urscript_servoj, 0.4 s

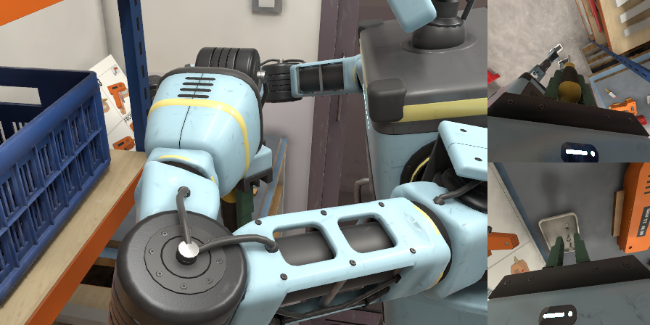R joints 75 37 -63 60 -112 90 110, 572 -361 919, -1 0 -100, -100 3 1, 20. L joints 108 40 -75 131 -70 101 139, 288 146 1154, -4 1 -100, 72 -70 -3, 29. Torso joints 507. Base. Camera 185 719 1571, 14 -86 -49, -99 -16 0
servoj([1.3045, 0.6475, -1.0946, 1.0468, -1.9613, 1.5716, 1.9152]) # right
rq_move(209) # right
servoj([1.8837, 0.7009, -1.3119, 2.2819, -1.2232, 1.7701, 2.4311]) # left
rq_move(187) # left
set_torso([0.507])
set_base([0.000, 0.000, 0.0000])

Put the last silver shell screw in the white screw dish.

servoj([1.3372, 0.6638, -1.0858, 1.0833, -1.9485, 1.6220, 1.9315]) # right
rq_move(119) # right
rq_move(255) # left
set_base([0.000, 0.000, -0.0001])
